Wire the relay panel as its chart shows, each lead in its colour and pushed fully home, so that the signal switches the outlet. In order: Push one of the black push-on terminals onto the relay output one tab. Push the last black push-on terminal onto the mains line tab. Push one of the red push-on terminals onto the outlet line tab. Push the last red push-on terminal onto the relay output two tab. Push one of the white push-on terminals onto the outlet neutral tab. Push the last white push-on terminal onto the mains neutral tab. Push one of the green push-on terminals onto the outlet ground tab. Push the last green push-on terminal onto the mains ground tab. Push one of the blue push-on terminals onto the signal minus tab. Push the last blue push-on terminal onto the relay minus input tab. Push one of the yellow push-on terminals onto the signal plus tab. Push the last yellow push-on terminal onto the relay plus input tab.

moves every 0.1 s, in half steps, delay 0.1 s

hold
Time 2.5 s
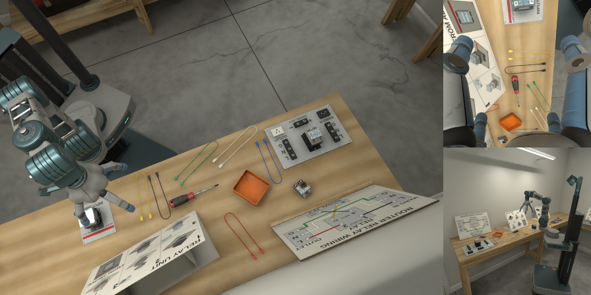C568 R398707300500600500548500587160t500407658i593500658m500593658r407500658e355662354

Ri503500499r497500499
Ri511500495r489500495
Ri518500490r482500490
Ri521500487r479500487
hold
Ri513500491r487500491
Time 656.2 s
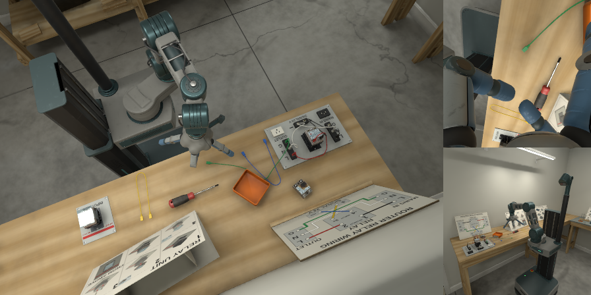C568 R460744347488599502485500401015t500483627i617500644m500517627r372500635e442668411

Ri485500509
Ri485500509
Ri484500508
Ri484500507
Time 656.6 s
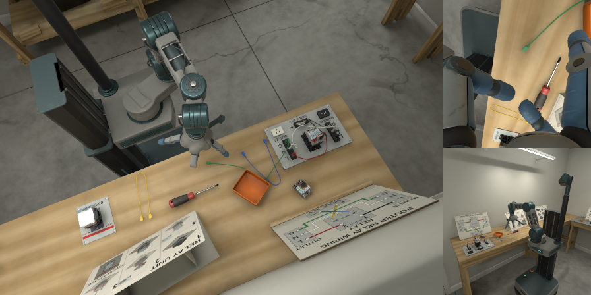C568 R460744347488599502485500401015t500483627i600500655m500517627r371500633e442668411

Ri484500506
Ri483500506
Ri483500505
Ri483500504
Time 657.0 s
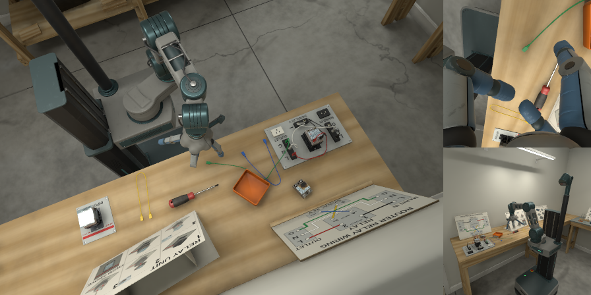C568 R460744347488599502485500401015t500483627i581500663m500517627r371500633e442668411

Ri483500503
R500502500i483500502
R500508500i483500501
R500518500i483500501
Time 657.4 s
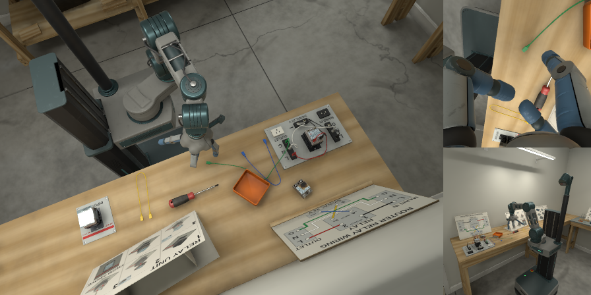C568 R460745347488599501485500401015t500483627i562500667m500517627r371500633e442668411

R500526500i483500500
R500532500i483500499
R500536500i483500498
R500540500i483500497
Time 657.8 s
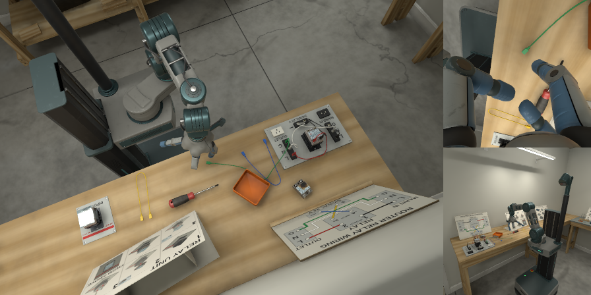C568 R460750347487599502485500401015t500483627i542500667m500517627r371500633e442669410

R500542500i483500496
R500544500i484500496
R500544500i484500495
R500544500i484500494
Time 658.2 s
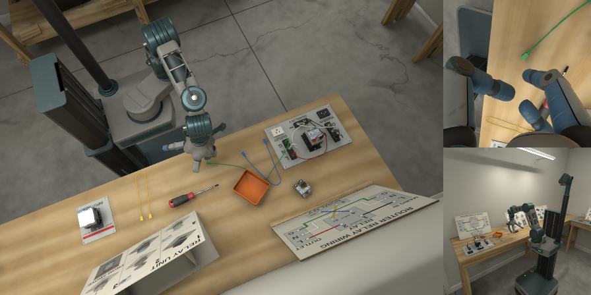C568 R460760347487599502485500401015t500483627i523500663m500517627r371500633e442670408

R500542500i485500493
R500538500i485500493
R500534500i486500492e498514491
R498528501i486500491
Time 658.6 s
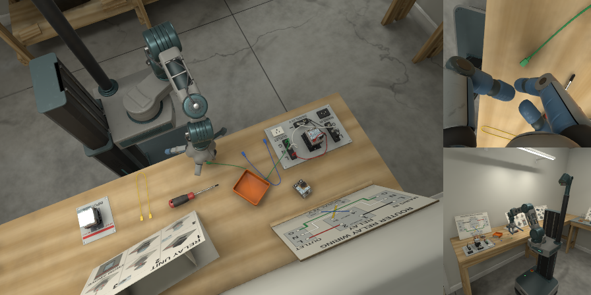C568 R460768347487599502485500401015t500483627i505500655m500517627r371500633e443672406

R498522501i486500491
R500514500i487500490
Ri488500490
Ri492500492
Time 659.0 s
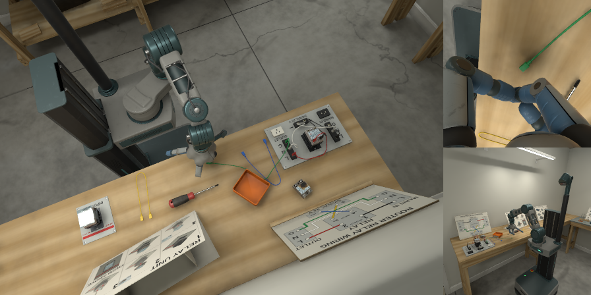C568 R460772347488599502485500401015t500483627i489500645m500517627r371500633e443674404

Ri494500493
Ri495500494
Ri495500494
Ri496500494
Ri496500494
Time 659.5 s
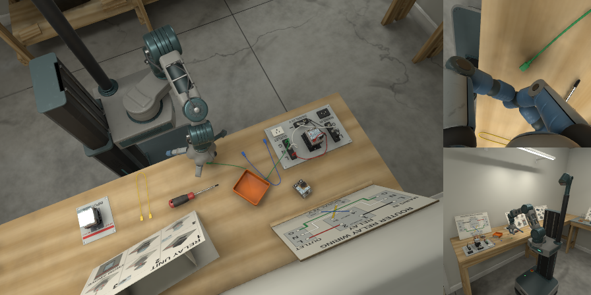C568 R460772347488599502485500401015t500483627i484500638m500517627r371500633e443674404

Ri496500494
Ri496500494
Ri497500494
R504506502i497500494
R508516501i497500494
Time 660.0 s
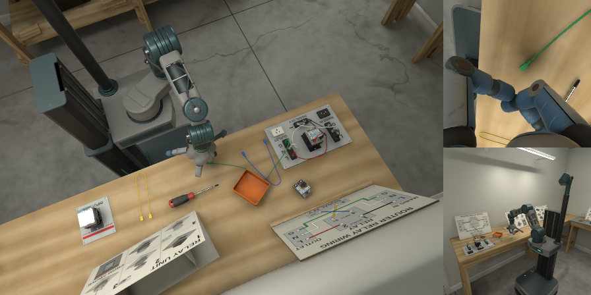C568 R460772347488599502485500401016t500483627i481500633m500517628r371500633e443674404

R514530502500498500500i497500494
R518542503i497500494
R517544505i498500494
R514542504i498500494
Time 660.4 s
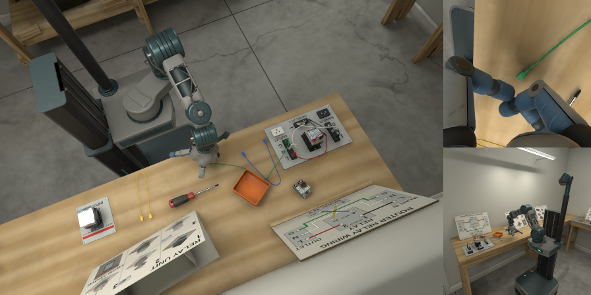C568 R463779348487599502485500401016t500483627i478500626m500517628r371500633e446677402

R510534503i499500495
R506528501500498500500i499500495
R501518502i499500495
R500510500i499500495
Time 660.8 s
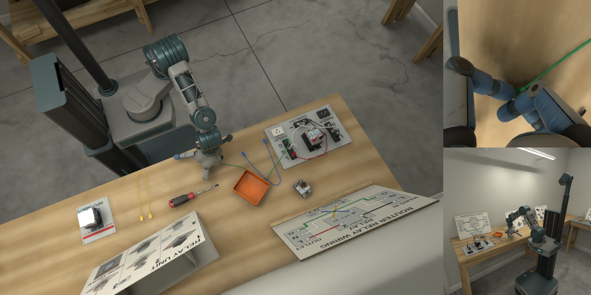C568 R465786348487599502486500401015t500483627i477500620m500517627r371500633e447679400

R500504500i499500495
Ri499500495
Ri500500495
Ri500500495
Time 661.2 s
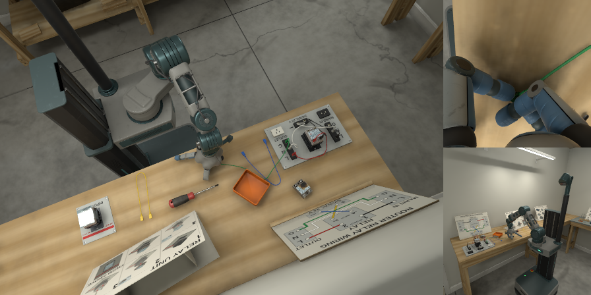C568 R465787348487599501486500401015t500483627i476500615m500517627r371500633e447680399

Ri500500495
Ri500500498r498500498
Ri500500498
Ri500500498
hold
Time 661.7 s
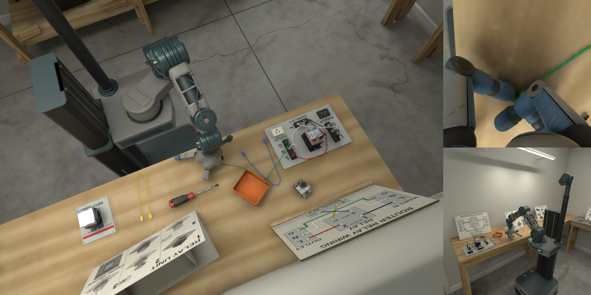C568 R465787348487599501486500401015t500483627i475500609m500517627r370500632e447680399

Ri500500498r499500499
Ri500500498
Ri500500498
Rt500503502i500500498m500498501
Ri500500498
Ri500500498
Rt500503502i500500498m500498501
